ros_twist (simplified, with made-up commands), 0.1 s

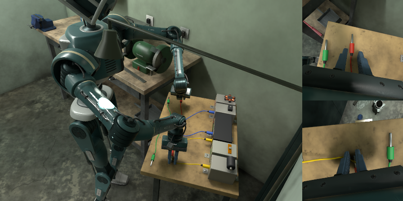R 464 -219 18, 3 -28 -96, -99 -13 0, 15. L 436 229 52, 3 56 -83, 100 -4 0, 26. Base. Camera 509 -882 897, -18 76 -62, 97 25 3

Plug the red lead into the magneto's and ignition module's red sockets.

right_twist: {linear: {x: 0.002, y: 0.011, z: 0.000}, angular: {x: 0.00, y: 0.00, z: 0.00}}
right_gripper: {position: 0.015}
left_twist: {linear: {x: 0.000, y: 0.000, z: 0.000}, angular: {x: 0.00, y: 0.00, z: 0.00}}
left_gripper: {position: 0.026}
cmd_vel: {linear: {x: 0.000, y: 0.000}, angular: {z: 0.00}}
